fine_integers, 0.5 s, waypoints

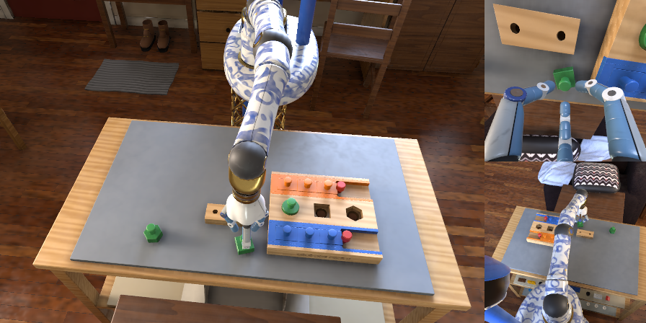R 726 4 84, 6 0 -100, 38 93 2, 37, tips 0 -27 147, 23 13 146, -23 13 147. Base. Camera 1152 31 843, -65 -5 -76, -9 100 1
72552,373,8376,5939,30277,144,3724,0,-2688,14664,2294,1349,14631,-2299,1293,14681,0,0,0

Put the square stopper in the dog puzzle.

72678,308,7181,5920,30200,174,3738,0,-2628,14695,2271,1367,14694,-2330,1302,14691,2,-15,-1
